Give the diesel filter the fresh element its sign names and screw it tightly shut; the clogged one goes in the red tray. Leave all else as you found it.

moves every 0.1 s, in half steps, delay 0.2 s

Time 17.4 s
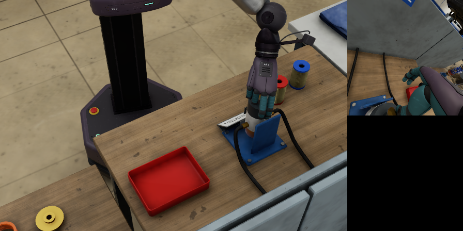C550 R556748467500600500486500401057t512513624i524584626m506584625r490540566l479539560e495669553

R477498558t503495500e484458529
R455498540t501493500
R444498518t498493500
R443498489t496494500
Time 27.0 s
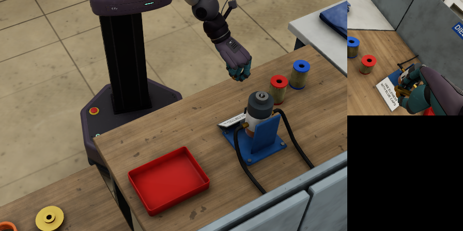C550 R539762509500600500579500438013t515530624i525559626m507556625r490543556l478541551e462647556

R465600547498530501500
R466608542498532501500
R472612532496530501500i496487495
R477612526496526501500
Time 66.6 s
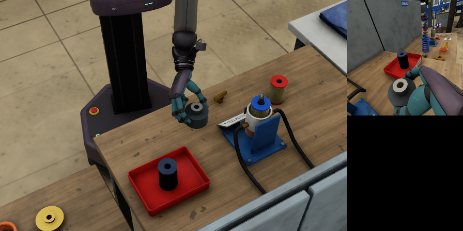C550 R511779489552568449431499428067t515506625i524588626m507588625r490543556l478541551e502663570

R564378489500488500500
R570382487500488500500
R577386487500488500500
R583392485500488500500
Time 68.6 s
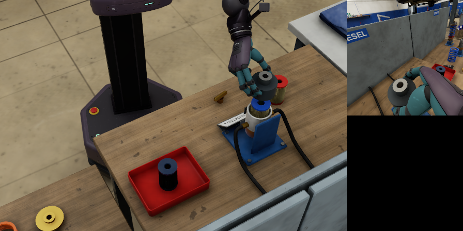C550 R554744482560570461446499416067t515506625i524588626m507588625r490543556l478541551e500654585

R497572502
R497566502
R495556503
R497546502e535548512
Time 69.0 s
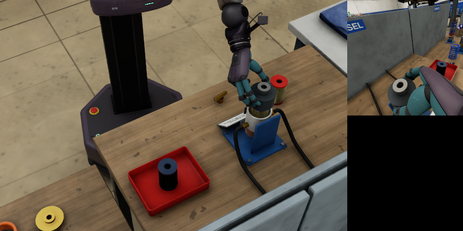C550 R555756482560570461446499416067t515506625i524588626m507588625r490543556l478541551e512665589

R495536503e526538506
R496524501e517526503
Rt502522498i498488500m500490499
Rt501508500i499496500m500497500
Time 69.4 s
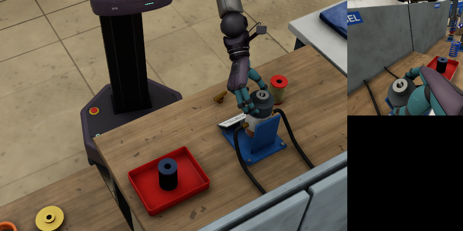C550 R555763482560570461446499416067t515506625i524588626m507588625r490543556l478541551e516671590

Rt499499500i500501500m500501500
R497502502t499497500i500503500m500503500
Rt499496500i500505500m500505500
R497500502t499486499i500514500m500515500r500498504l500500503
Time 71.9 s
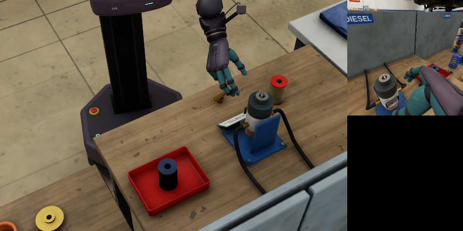C550 R540756496555579473467492406078t515500624i524592625m506593625r490540566l479540559e498651588

R478544542499458530500t500505500i500494500m500495500
R482546540499458530500t500505500i500494500m500495500
R482550540499460530500t500505500i500494500m500495500
R483550539499460530500t500504500i500495500m500495500
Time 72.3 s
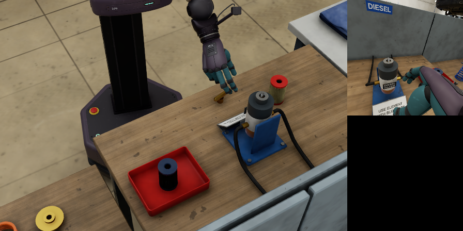C550 R536763503546587485491487401065t515506624i524585625m506587625r490540566l479540559e492648582

R485552540498460528500t500504500i500495500m500495500
R486552539498458528500t500504500i500496500m500495500
R486554539498458528500t500504500i500496500m500495500
R489554540499458530500t500504500m500495500
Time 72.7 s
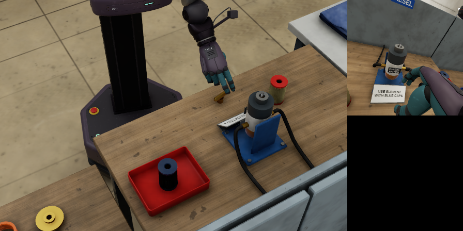C550 R533771509534594493515487402054t515511624i524579625m506581625r490540566l479540559e491649578

R489554540499460530500t500504500i500498500m500496500
R491554539499460530500t500504500
R492554537498460528500t500501500
R494554536498460528500t500508499i500496500m500496499r500500499l500500499
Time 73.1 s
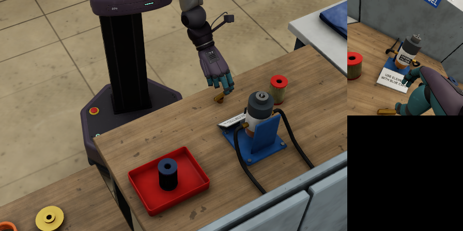C550 R531780516519598498539491408045t515516624i524575625m506575625r490540566l479540559e493652574

R495548531499466523500t500502500i500499500m500499500r499500500l500499500
R496536525498474518500t500510499i500496500m500495499r500500499l500500499
R497522517499484513500t500498500i500502500m500502500r500500501l500500501
hold
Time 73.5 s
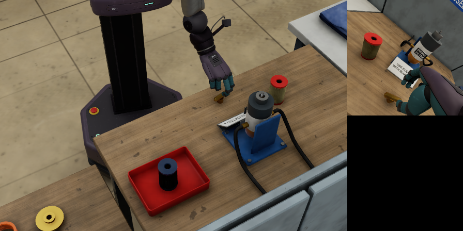C550 R530789521504600500558498419038t515521624i524573625m506573625r490540566l479539559e496656572

hold
hold
hold
R498512501t500500501
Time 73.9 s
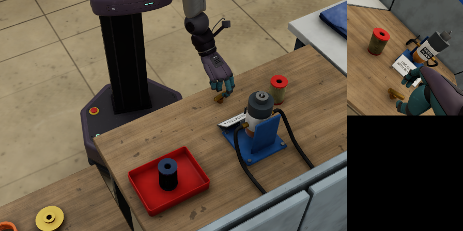C550 R530791523499600500562500422041t515519624i524575625m506575625r490540566l479539560e498658572

R498526501500502500500t500505500i500498500m500498500r500500499l500500499
R498546501500506500500t500503500i500497500l500499500
R500558500500508500500t500505499m500498500l500500499
R501556502t500501500i500498500m500498500l501500500
R501548502499506498500t500505500i500498500
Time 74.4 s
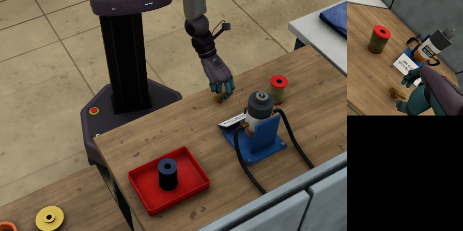C550 R530795523499600500561501421036t515522624i524573625m506573625r490540566l479539559e500660571

R498530501t500498500i500501500m500501500r500500501
Rt500498500i500500501m500500501
Ri500501500
R498500501t500505500i500494500m500495500
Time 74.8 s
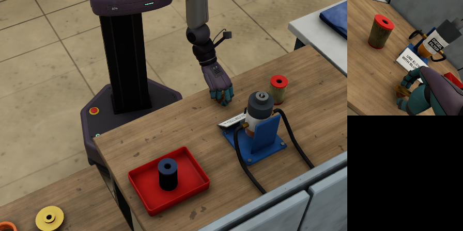C550 R530803523500600500559500419031t515525624i524571625m506572625r490540566l479539559e506668570

Rt500511501i500487500m500487500e506502505
Rm500487500
Rt500501500i500498500m500499500
Rt500506497i499497498m500498498r500500499l500500499
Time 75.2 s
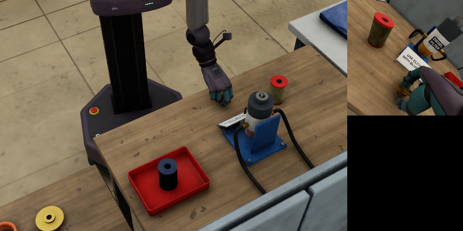C550 R530804523500600500558500419025t515527624i524567626m506567626r490540566l479539559e507668570

Rt501512495i499495497m500497497r500500497l500500497
Rt501516495i499491497m500492497
Rt501511497i499492498m500495498r500500497
Rt501510498r500500497l501500498
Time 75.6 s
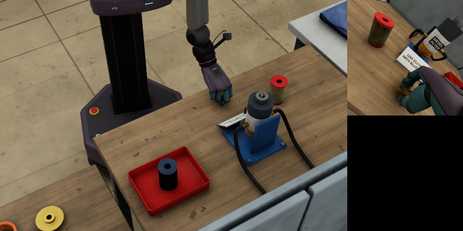C550 R530804523500600500558500419015t515532623i523562625m506562624r490540565l479539558e507669570

Rr500500497l501501498
Rt501512497m500495499r500500497l501501498
Rr500500497l500500498
Rt502513496l500500498
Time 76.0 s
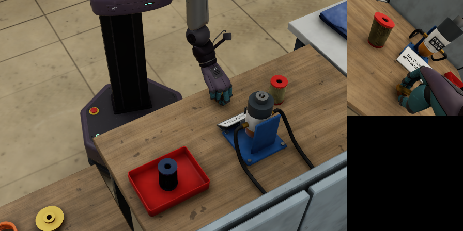C550 R530804523500600500558500419014t515532624i524561625m506561624r490540561l479539555e507669570

R498490501i499492498r500501497l500500498
R498478501m499495498
R500452497499496498500t502513496l500501499
R503424490496486498500t502514496m500494497r499501499l500501499
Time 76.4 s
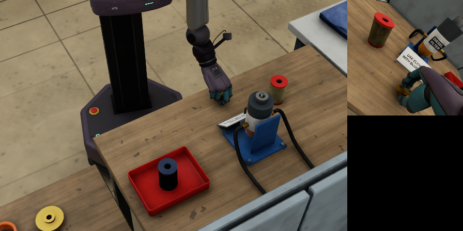C550 R530804523500600500558500419014t515532624i524561625m506561625r491540558l479540553e507668570

R507406483495476496500t502515496i498491497m500493497
R513402476491464494500t501516495i498490497m500492497r499501499l500501499
R515406470488458494500r500502499
R518412467488454494500
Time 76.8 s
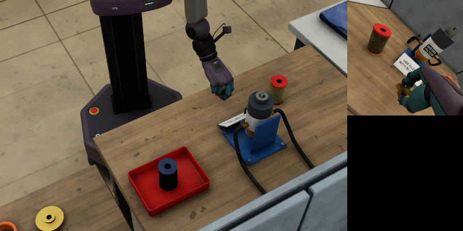C550 R531794521501600498563498422013t516533624i524561626m506560625r490541557l479541551e501661571

R518414467488454494500
R520416466490452493500
R517422468491456494500
R515434470493462497500
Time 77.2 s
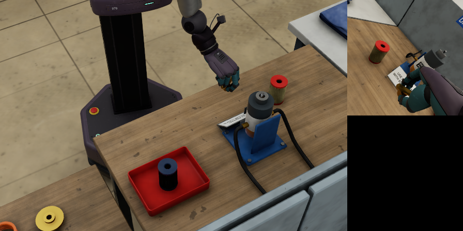C550 R535780516505600493579492440013t515533624i524560626m506560625r490543556l478542551e485652564

R511444475494468499500e389506437
R512454479497472500500e373526421
R510466483497476500500e353560396
R509462479497480500500
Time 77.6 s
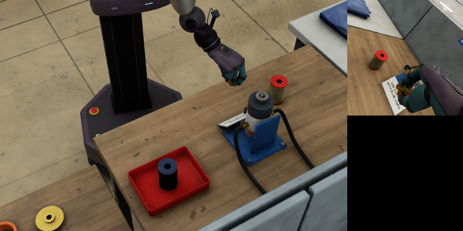C550 R538770511508599490591489459013t515533624i524560626m506560625r490543556l478542551e466649555

R507458475496482498500
R508452477496482498500
R507454483498482497500
R511460485499480498500
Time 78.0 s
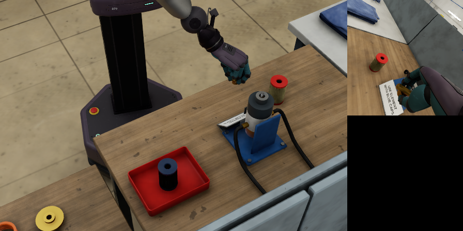C550 R539765508508599490595489470013t515533624i524560626m506560625r490543556l478542551e442661538

R515452477498474501500
R520438466499464506500
R524428458500456507500
R526426454501452509500
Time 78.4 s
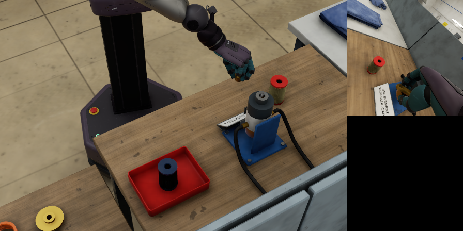C550 R541757504510599490598489483013t515533624i524560626m506560625r490543556l478542551e428678528

R530430452503450508500
R532438448503450508500
R536450443504450509500
R538464439505452511500
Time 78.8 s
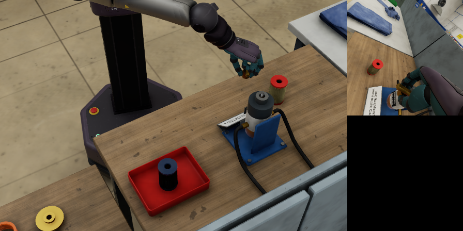C550 R545747497507599492600493505013t515533624i524560626m506560625r490543556l478542551e430688523

R539482438507454510500
R538500439507458510500
R528516453506468508500
R517526468503480505500
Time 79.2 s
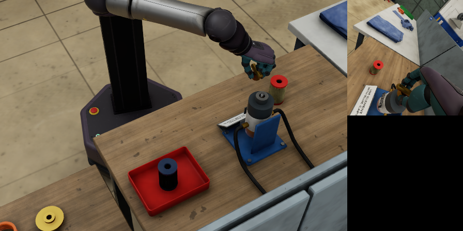C550 R551741487503600497595498531013t515533624i524560626m506560625r490543556l478542551e447696520

R505522487
R498512494
hold
hold
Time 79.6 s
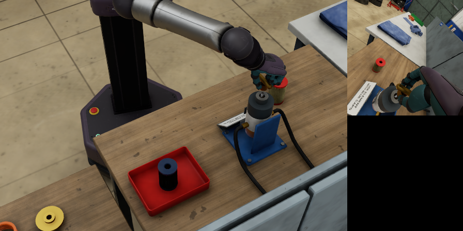C550 R555744481500600500590500544013t515533624i524560626m506560625r490543556l478542551e463701521

hold
R498504501
R498510501
R498518501
R498522501
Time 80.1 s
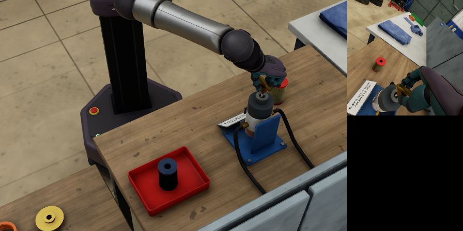C550 R555745481500600500589500545013t515533624i524560626m506560625r490543556l478542551e464702521

R497522502
R497518502500504500500e495518496
R497512502500524500500
R498504501500550500500
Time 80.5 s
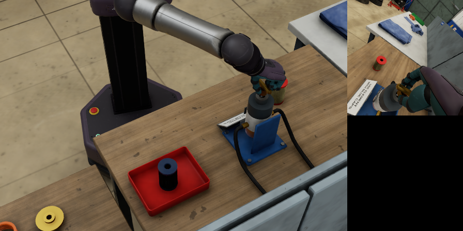C550 R556749481500600500590500545013t515533624i524560626m506560625r490543556l478542551e464703521

R498502501498584501500
R498502501498610501500
R497502502499616498500e440380526
R496504501500606497500
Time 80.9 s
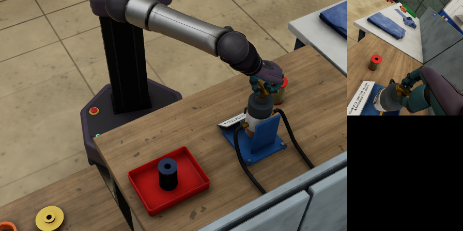C550 R555750481499600500597501525013t515532624i524560626m506559625r490543556l478542551e456702519

R496502501500574497500
R496502501500542497500
hold
hold
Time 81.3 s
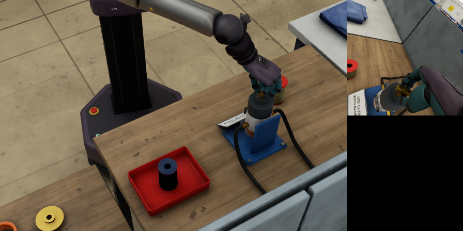C550 R555750481500600500595500467013t514532624i524559625m506559625r490543556l478542551e449684524

hold
hold
Rt502509497i499495498m500496498
Rt500501500i500499500m500499500
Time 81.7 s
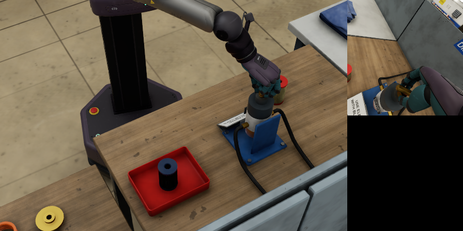C550 R555750481501600500592499460014t514531624i525560625m506560625r490543556l478542551e449681525

Rt500498500i500502500m500502500
R496502501t500496500i500504500m500504500
Rt500491500i500511500m500510500r500499502l500499501
Rt501480500i500523499m500522500r500500504l500498504
Rt501481500i499522499m500521500r500499504l500499503
Rt501487500i499514500r500498506l501499505
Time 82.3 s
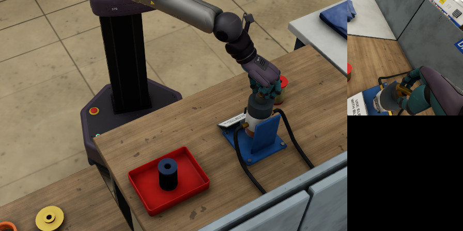C550 R555751481500600500592500460027t514525624i525567626m506566625r490542557l478541551e449681525

Rt500495500i499504500m500505500r500498505
R498498501r500499505l500500503
Ri500499500r500500502l500500502
Rr500500502l500500502
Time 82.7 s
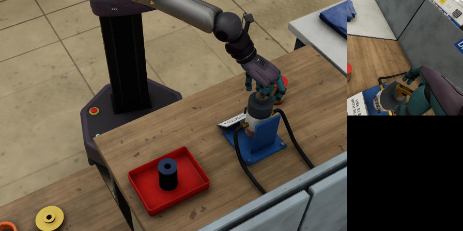C550 R555750481500600500592500460061t515509625i524585625m506584625r490540564l479540557e449681525

R501494502
R508482501
R518474504
R530474511l500499501
R538480515
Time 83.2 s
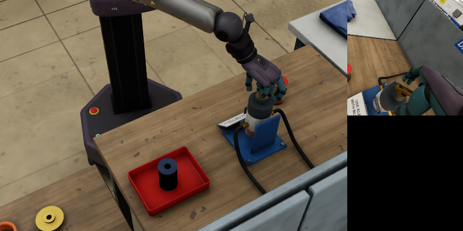C550 R556750481500600500592500460061t515509625i524584625m506585625r490540566l478540559e450681525

R543488516500498500500
R547494508500496500500
R550498494500494500500l501500500
R545498478500494500500
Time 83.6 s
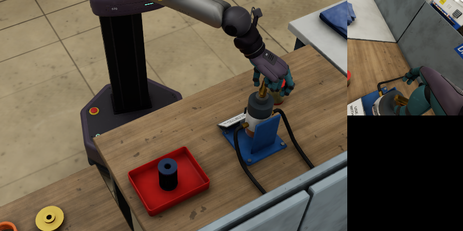C550 R561747482500600500592500461061t515509625i524584625m506585625r490540566l478539560e455680526

R531500461500492500500t501505500
R510498451t500507500
R484500450499492498500t498507500
R462498461497492500500t496506499e480526485
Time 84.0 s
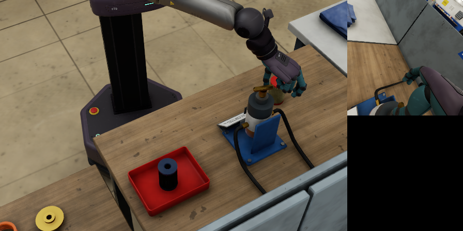C550 R569747480500600500593501464065t517505624i524584625m506585625r490540566l479539560e463685526

R447500477497492500500
R441500500500492500500t494500499
R444502525500492500500t495496500
R460500543500492500500t497493500
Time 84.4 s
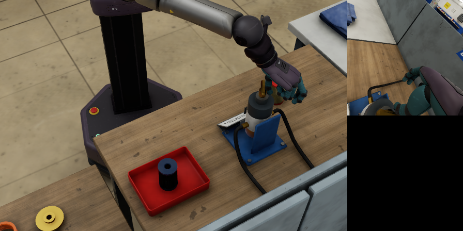C550 R566746474500600500595500467054t518516624i524584625m506585625r490540566l479539560e462689524

R482500557500492500500t499491501
R509498557500492500500t501492501
R532500548t503493501
R547498528500494500500t505496500
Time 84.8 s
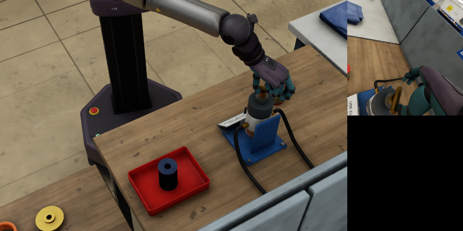C550 R559747478500600499596500471057t511513624i524584625m506585625r490540566l479539560e453686523

R552498505500494500500t506499500
R548498481500492500500t507503500
R535498463500492500500t505507501
R512500452499492498500t502508501
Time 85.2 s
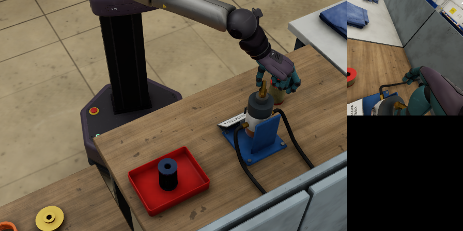C550 R565747483499600500597501475068t512502624i524584625m506585625r490540566l479539560e458686524

R487500450499494498500t499510501
R463500458499494498500t496508500
R447498474499494498500t494505500e461514486
R440500496500492500500t492501499
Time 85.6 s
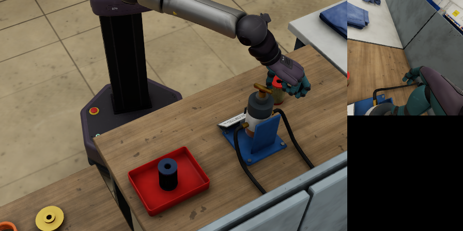C550 R570747478499600500598501479062t522508625i524584625m506585625r490540566l479539560e465691524

R442500519500492500500t492496500
R457500540500492500500t495491500
R481500556500492500500t498490500
R506500557500492500500t501491500
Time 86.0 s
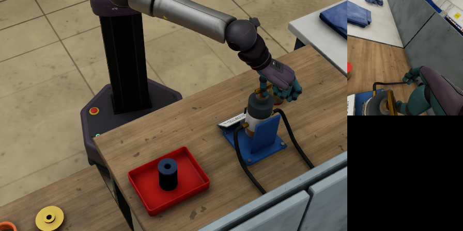C550 R562747475500600500598500483051t514518624i524584625m506585625r490540566l479539560e458692522

R529498548500492500500t503493500
R545498529500492500500t505496500
R552498507t507500500
R548500485500494500500t507503501
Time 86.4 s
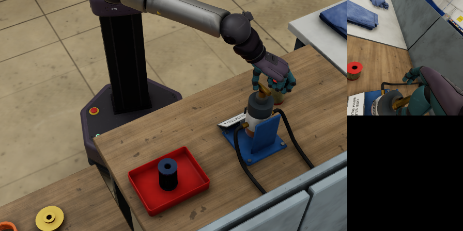C550 R561747483500600500599500487064t509506624i524584625m506585625r490540566l479539560e454689522

R536498465500494500500t505506501
R514498451499492498500t502508500
R489500449499492498500t499509500
R464500457499492498500t496508500
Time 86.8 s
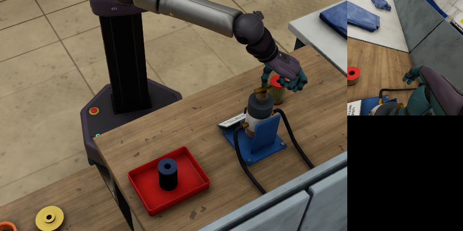C550 R569747483499600500600501491068t519502624i524584625m506585625r490540566l479539560e463692523

R446500472500494500500t493504500
R440500491500494500500t492500500e446506487
R441500517500492500500t492494500e436498486
R456500538500492500500t495490500
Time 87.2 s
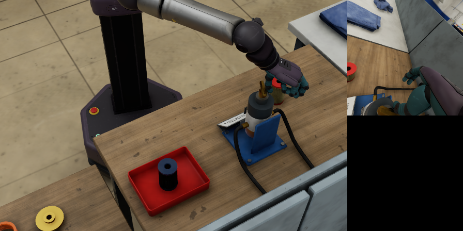C550 R567747477500600500600500495053t521517624i524584625m506585625r490540566l479539560e464695523

R478498555500492500500t499490500
R503498557500492500500t501491500
R528500549t504494500
R544500530500494500500t506497501
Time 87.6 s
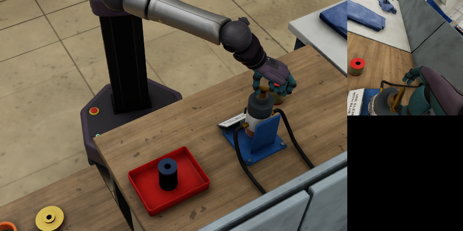C550 R560747480500600500600500499058t509511624i524584625m506585625r490540566l479539560e455694521

R553498509499494498500t507501501
R548498485499492498500t506504501
R536498465t504508501
R515500452500492500500t502510501
